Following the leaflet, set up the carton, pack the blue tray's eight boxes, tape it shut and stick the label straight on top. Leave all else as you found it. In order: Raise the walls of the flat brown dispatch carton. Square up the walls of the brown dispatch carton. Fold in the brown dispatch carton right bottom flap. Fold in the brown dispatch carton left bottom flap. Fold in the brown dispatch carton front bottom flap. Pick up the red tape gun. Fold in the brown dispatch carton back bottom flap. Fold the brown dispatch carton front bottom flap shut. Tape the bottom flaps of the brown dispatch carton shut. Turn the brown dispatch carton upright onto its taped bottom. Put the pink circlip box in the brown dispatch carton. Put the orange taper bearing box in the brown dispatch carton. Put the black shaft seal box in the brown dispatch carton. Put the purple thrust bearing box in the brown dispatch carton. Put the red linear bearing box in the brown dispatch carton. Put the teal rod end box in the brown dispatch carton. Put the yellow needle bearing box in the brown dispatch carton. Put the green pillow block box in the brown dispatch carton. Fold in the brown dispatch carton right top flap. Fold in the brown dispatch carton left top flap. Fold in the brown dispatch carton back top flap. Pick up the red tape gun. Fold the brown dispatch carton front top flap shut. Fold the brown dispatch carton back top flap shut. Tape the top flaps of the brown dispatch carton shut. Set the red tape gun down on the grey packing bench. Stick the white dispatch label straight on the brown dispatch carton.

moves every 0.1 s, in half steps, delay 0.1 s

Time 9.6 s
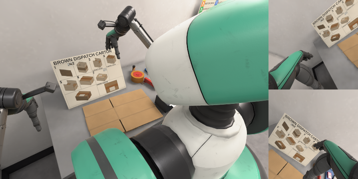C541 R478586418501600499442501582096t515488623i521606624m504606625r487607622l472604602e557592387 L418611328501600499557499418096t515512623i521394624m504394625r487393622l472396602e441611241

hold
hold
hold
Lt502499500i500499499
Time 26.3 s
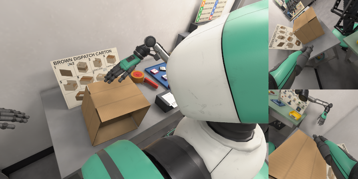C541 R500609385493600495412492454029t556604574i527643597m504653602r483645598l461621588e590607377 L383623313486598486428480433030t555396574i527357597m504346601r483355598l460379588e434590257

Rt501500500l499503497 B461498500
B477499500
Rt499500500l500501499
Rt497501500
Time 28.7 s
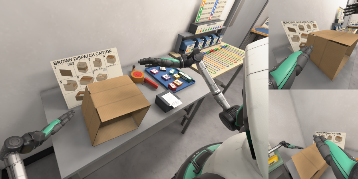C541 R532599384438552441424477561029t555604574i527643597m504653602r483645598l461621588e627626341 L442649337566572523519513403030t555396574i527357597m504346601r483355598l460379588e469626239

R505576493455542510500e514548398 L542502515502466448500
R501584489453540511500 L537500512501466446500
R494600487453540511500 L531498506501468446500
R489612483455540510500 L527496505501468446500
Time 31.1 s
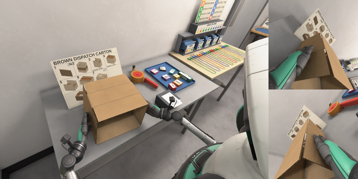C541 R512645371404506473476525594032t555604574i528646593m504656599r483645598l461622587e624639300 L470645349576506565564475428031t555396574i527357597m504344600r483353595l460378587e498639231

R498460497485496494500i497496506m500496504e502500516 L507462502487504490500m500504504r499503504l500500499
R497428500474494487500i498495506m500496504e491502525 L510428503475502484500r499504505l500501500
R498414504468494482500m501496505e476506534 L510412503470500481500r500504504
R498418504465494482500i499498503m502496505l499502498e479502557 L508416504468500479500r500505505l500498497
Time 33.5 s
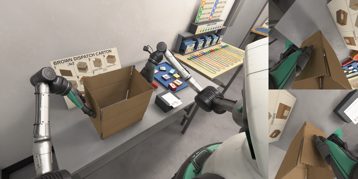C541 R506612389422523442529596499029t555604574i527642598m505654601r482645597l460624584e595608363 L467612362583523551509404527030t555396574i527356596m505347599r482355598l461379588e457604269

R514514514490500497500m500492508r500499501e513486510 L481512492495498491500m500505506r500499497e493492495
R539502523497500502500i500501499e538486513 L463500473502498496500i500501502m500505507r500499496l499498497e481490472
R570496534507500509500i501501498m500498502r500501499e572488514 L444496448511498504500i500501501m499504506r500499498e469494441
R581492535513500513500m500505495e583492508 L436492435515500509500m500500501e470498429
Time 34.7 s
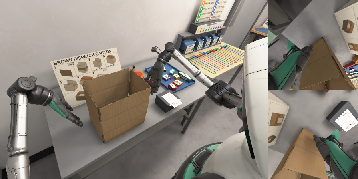C541 R520614398422521441527596498029t555604574i526641600m505654602r482645597l460624584e608602367 L454614352583521552508404526030t555396574i527356596m504346602r482355597l460380588e451601259

hold
Ri501503496
hold
Ri501504495
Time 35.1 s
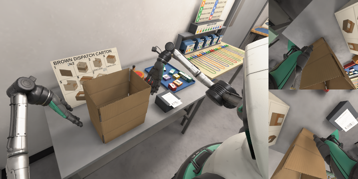C541 R520614398422521441527596498027t555604574i526638603m505654602r482645597l460624584e608602367 L454614352583521552507404526030t555396574i527357597m504346602r482355597l460380588e451601259

Rt506497501i500502497m500499500
Rt525476511i498502498m500496503r501499501
Rt529443527i496496502m499489505r502496503l502500500
Rt505413537i496494503m499484505r503494504l505501500
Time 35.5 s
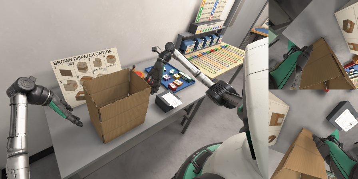C541 R520614398422521441527596498033t564598577i526640602m505652603r482644598l460624584e608602367 L454614352583521552507404526030t555396574i527357597m504346602r482355597l460380588e451601259

Rt460400529i497494503m500486502r504489505l508501499
Rt433414506i498494503m500493500r503493503l507501499
Rt448450493m500494500r502496501
Rt473477489r501497501
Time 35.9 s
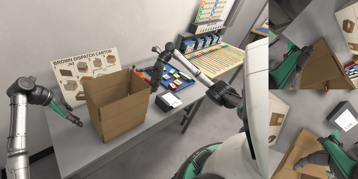C541 R520614398422521441527596498096t544487617i521632606m504634608r487633604l468624585e608602367 L454614352583521552507404526030t555396574i527357597m504346602r482355597l460380588e451601259

hold
R500498500t495497497
R508470507507490509500t498499499e505484506 L498498497507510505500
R518424516517474525500e510456520 L492494493516528513500
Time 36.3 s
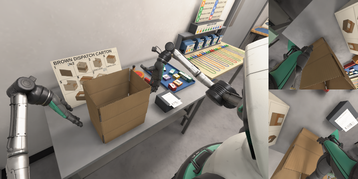C541 R520614398422521441527596498096t516464607i521630607m504630608r488631604l469625583e608602367 L454614352583521552507404526030t555396574i527357597m504346602r482355597l460380588e451601259

R523402523523462535500e513438526 L489492489523542520500
R520408522525458539500e499448521 L489494489525546521500
R514424517528458539500e487464516 L489494489525544521500e488472504
R507432512529460541500e483470511 L489492489526544520500e487470500
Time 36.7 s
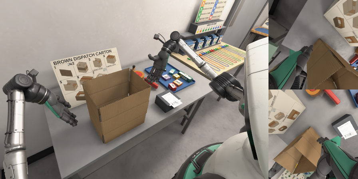C541 R524597401433515427504599516096t515464607i521630607m504630608r488631605l469625583e609592371 L452613349591525533523403508030t555396574i527357597m504346602r482355597l460380588e450598261

R505440509529460541500e489464511 L487490487526544520500
R503446508529460541500e487466510 L489492486525544521500
R501454507531462539500 L490490487525544521500
R498458504532464541500 L490490487525544521500
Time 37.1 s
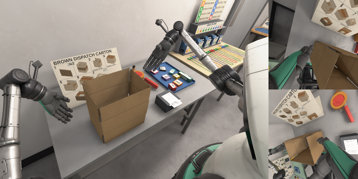C541 R526584403453515413469589532096t515464607i521630607m504630608r488631605l469625583e606585374 L450612346593534509536409481030t555396574i527357597m504346602r482355597l460380588e449593262

R497462502532464541500 L490490487525544521500
R496466501532464541500 L492492486525544521500
R493470498534464540500 L492490486525544521500
R492474496535466541500 L492490486525546521500
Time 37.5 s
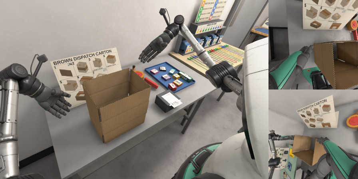C541 R526577403471525408436566538096t515464607i521630607m504630608r488631605l469625583e601581374 L447611342586549487538420453030t555396574i527357597m504346602r482355597l460380588e448590262

R491480495535468541500 L493490488525546521500
R491484495537468540500 L494490487525544521500
R489488493538468542500 L493490485526544520500
R488490491538470542500 L492492483526544520500
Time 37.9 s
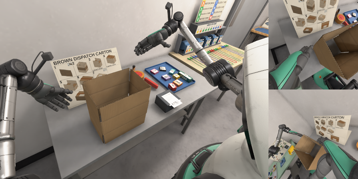C541 R525573403484542411412534532096t515464607i521630607m504630608r488631605l469625583e597580374 L445609339570565471529436429030t555396574i527357597m504346602r482355597l460380588e447589261

R486498488538472542500 L494492482525544521500
R484502487538472542500 L495490484525544521500
R483508485538472542500 L495490484525544521500
R482512484539474540500 L494492482523544520500
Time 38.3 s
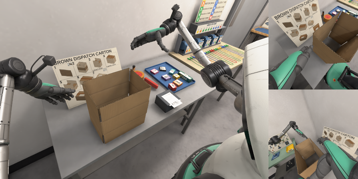C541 R522573401486562422401498517096t515464607i521630607m504630608r488631605l469625583e595582374 L443608335549580465511455412030t555396574i527357597m504346602r482355597l460380588e446589257

R481518482541474542500 L494492482523544520500
R480526480541476542500e507532492 L495492481526544520500
R478534479541476542500 L494492479526544520500
R477540477542478541500 L494492479525544521500
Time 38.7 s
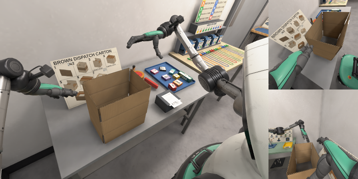C541 R517578398478576440406467493096t515464607i521630607m504630608r488631605l469625583e595588372 L441607332525592469487471405030t555396574i527357597m504346602r482355597l460380588e445589251

R472552474542478541500 L494492479523544520500
R467564470542480543500 L494494479523544520500
R466566473536484536500 L494494482521538517500
R471560477525488526500 L496496488516528513500e497496474
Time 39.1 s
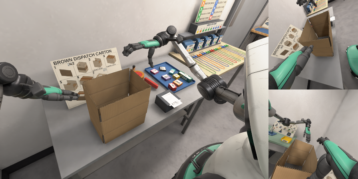C541 R511588394461583460423447466096t515464607i521630607m504630608r488631605l469625583e596598368 L438606328502598482460484410030t555396574i527357597m504346602r482355597l460380588e444590244

R469554476514492514500 L511510501509516508500
R458550469 L533530520
R463536476501500502500 L537532524
R481516489 L518516514
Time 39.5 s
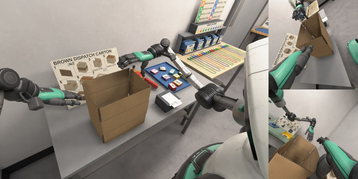C541 R503600388453582468432443454096t515464607i521630607m504630608r488631605l469625583e594606364 L441608329493599490448488415030t555396574i527357597m504346602r482355597l460380588e444591241

R498502497
L502498499
hold
R488500491 L515500509
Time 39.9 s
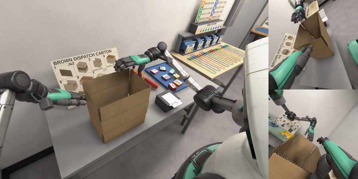C541 R501602387452582468432443454096t515464607i521630607m504630608r488631605l469625583e594608363 L443611331494599490449488415030t555396574i527357597m504346602r482355597l460380588e445592242

R470500481 L534500524
R462500474 L545502531
R463504476 L543508529m501499498
R468508479 L540516525m501499498
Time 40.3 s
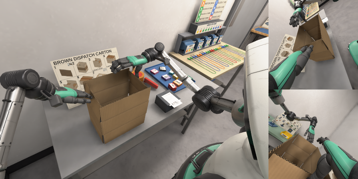C541 R496603384452582468432443454096t515464606i521630607m504630608r488631605l469625583e591608362 L449611334494599490449488415029t555396574i527357597m503348604r482355597l460380588e445593245

R471514479 L537522524m502498497
R472518481 L533528522
R474524480 L529534521m503497496
R476528483 L525540516m503496496
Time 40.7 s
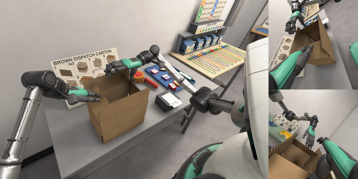C541 R491605380453582468432443454096t515463606i521630607m504630608r488631605l469625583e588609361 L456615339494599490449488415028t555396574i527357597m503350605r482355597l460380588e447596249

R479532486 L520544512m504497497
R483536488 L513546507
R487540490 L507548505m503498498
R493542495 L501550502
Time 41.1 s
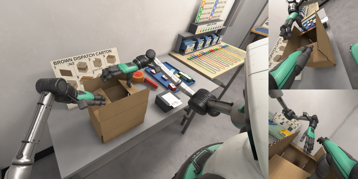C541 R487610377453582469432443454096t515463606i521630607m504630608r488631605l469625583e586611359 L460623342494599490449489415030t555396574i527357597m504346601r482355597l460379588e448599249

R496542498 L496550498m503499499
R498532501 L479516486
R501518502 L455464469m502501502r500501501
L453424453502498499500m500502503r500501501
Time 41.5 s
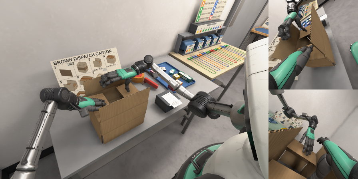C541 R485617377453582469432443454096t515463606i521630607m504630608r488631605l469625583e586613357 L459630341494599491449489415031t555396574i527357597m507343597r482354596l460379588e449601247

R500506500 L468410444509496495500m498504505
R498510497503500495500 L510420441518494491500m498503504e488470420
R493516495510500484500 L554436442529490485500m498500500
R493522495514500479500 L585452446532488482500m499500500
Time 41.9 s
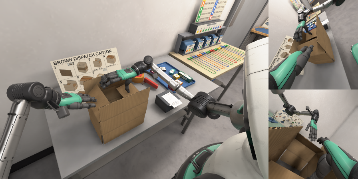C541 R485618377454583469431445454096t515463606i521630607m504630608r488631605l469625583e586613357 L453613331498600498451497413029t555396574i527357597m506348604r482355597l460379588e446595236

R493522495515500478500e496480514 L593460450534488481500m499500499
R493524495514500476500 L600478472528492483500
R493524498516500475500 L608500504519496488500m499500500
R493526498517500476500 L598528530511496491500m500501500
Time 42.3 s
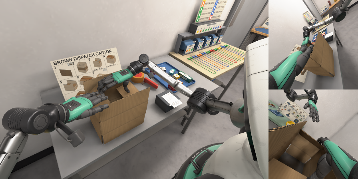C541 R484622375469593479423463448096t515464606i521630607m504630608r488631605l469625583e584608360 L472605322508597521459522412028t555396574i527357597m504350606r482355597l460379588e448586212

R494526499517502476500 L575556540m500497495
R497528500516502475500 L548558531
R497528500516500475500 L522532515
R500522500512500480500 L507510502m501497496
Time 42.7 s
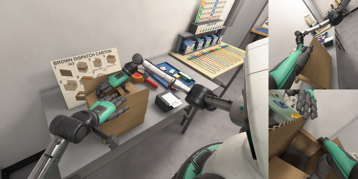C541 R484627375487599491418484445096t515464606i521630607m504631607r488631605l469625583e581604361 L489614328511596525461528412028t555396574i527357597m503349606r482355597l460379588e449596218

R500514500507500489500 Lm502498497
Lm503498496
Rm500499502 Lm503498496
Rm500498502 Lm503498496
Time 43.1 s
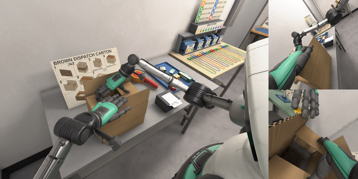C541 R483629375495600497417494444096t515464606i521630607m504631607r488631605l469625583e578602361 L490615329512596526462529412029t555396574i527357597m503348604r482355597l460379588e450597218

L495502507m503498496
Rm500498502 L488504517497502502500m503498496
R502508503 L483504526m502498495
Rt500500499 L481506530
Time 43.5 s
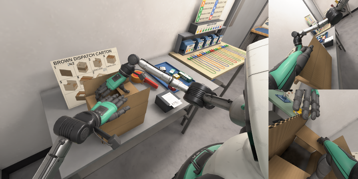C541 R483629375495600497417494444096t515464606i521630607m504631607r488631605l469625583e578602362 L489615330511596526461528412029t555396574i527357597m505347603r482355597l460379588e450598220

L479506532497500500500i500501501m499499497
L479510529496500501500m499500501
L481512528m498502504l500501500
Rm502497502 L481516528i497501502m499502503
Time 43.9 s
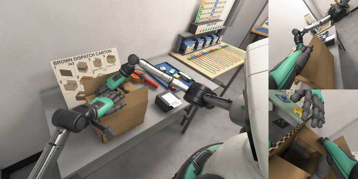C541 R484629375495600497417494445096t514464606i521630607m503631608r488631605l469625583e578602362 L485616336511596524460527412031t555396574i529356596m505345599r482355597l460379588e450601226

Rm503497503 L481522528496498501500i496502504
Rt502499501 L481524528i495503504l499496495
R500484500 L485522520i494503504
R500442500t503500501m503496502 Li495504505
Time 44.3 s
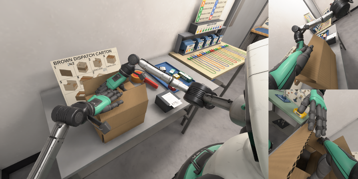C541 R484629375495600497417494445096t514463605i521630607m503631608r488631605l469625583e578602362 L481619341512596524460527413031t555396574i529354594m504347602r482355597l461381590e450604231

R503406500t501500501 L495508504i495504506
R505390503t501500500m500500499
R520396512t499500499m499502498 L495512504492498503500i496506508l499498497
R545414531m499503498 L490522510489498506500i496507508
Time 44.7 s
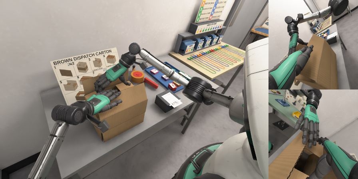C541 R484613376496600497417495445096t516463607i521629607m506628610r488631605l469625583e576596364 L480620342512596524460527412032t555396574i527353593m504346601r482355597l460379588e451605232

R566434548m499502499 L485532517485498507500
R576446555 L485538517482498506500i496508509m502502502
R563460545 L489540511481498508500i496509510
R530480522 L491540507479498509500i497510510m504502503
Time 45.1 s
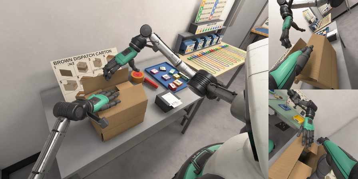C541 R496598384495600497417495444096t515463606i521630607m504630608r488631605l469625583e582590368 L478624345509598519460521411031t555396574i526354595m502346600r482355597l460379588e451605236

R505496503 L492540503481500508500i499505504m504502503
L493540501482500509500i501503502
L498514497489500506500i501502500m501500500
L502466493504500499500i502502500m500499499
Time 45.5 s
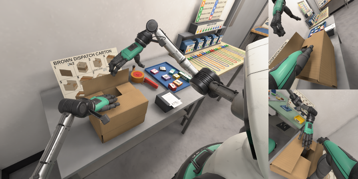C541 R500595386496600497417495444096t515463606i521630607m504631608r488631605l469625583e584589369 L476631346505600509459510409028t555396574i523359600m506348604r482355597l460379588e451606241

L510434487515500493500i502502500m499499499
L515428478521500491500i503501500m499499499
L510424477518500494500
L495412481509500495500i501499499
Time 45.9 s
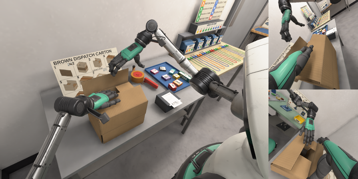C541 R500595387496600497417495444096t515463606i521630607m504631608r488631605l469625583e584589369 L478621344508598517460519411028t555396574i526360599m505347602r482355597l460379588e450604237

L477406480i500497498
L458412469
L458436469
L476468483
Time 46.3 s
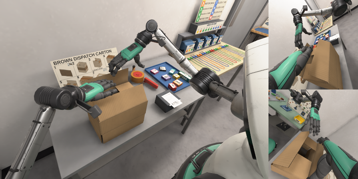C541 R500595387496600497417495444096t515463606i521630607m504631608r488631605l469625583e584589369 L474602340510597521460524411029t555396574i527357597m505347602r482355597l460379588e447598235

hold
hold
hold
L500500500
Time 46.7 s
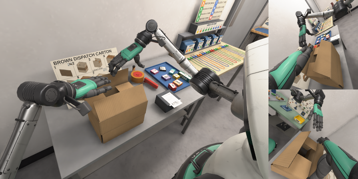C541 R500595386496600497417495444096t515463606i521630607m504631608r488631605l469625583e584589369 L471598338510597521460523411029t555396574i527357597m505347602r482355597l460379588e446596234

L499500498
L499502498
hold
hold
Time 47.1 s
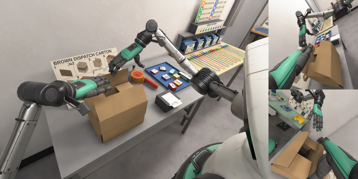C541 R500595386496600497417495444096t515463606i521630607m504631608r488631605l469625583e584589369 L471599338510597521460523411029t555396574i527357597m505347602r482355597l460379588e446596234

L500500500
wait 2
B504495500
B511485500
B519475501
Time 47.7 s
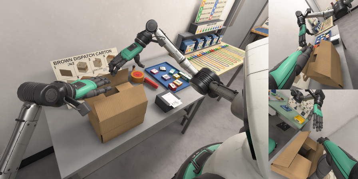C541 R500595387496600497417495444096t515463606i521630607m504631608r488631605l469625583e584589370 L471599338510597521460524411029t555396574i527357597m505347602r482355597l460379588e447596235

B526466501
B531460500
B534456500
B535456500
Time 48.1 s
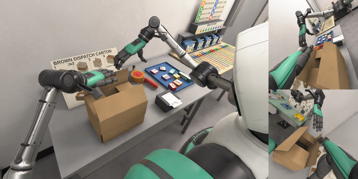C541 R505595403496600497417495444096t515463606i521630607m504631608r488631605l469625583e589589386 L476599354510597521460523411029t555396574i527357597m505347602r482355597l460379588e452596250

B533458501
B529463501
B524469501
B517479500
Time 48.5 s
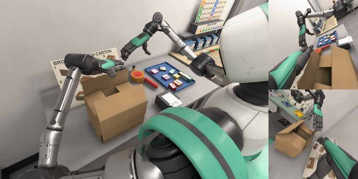C541 R512596425496600497417495444096t515463606i521630607m504631608r488631605l469625583e595589407 L482599375510597521460523411029t555396574i527357597m505347602r482355597l460379588e458596271

L498498494 B508489500
hold
hold
hold
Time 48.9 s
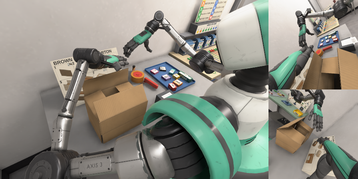C541 R514596432496600497417495444096t515463606i521630607m504631608r488631605l469625583e597589414 L485599383510597521460523411029t555396574i527357597m505347602r482355597l460379588e461596278

hold
hold
hold
hold
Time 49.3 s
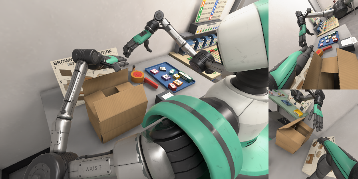C541 R514595431496600497417495444096t515463606i521630607m504631608r488631605l469625583e597589414 L485599382510597521460523411029t555396574i527357597m505347602r482355597l460379588e461596278

hold
hold
hold
hold
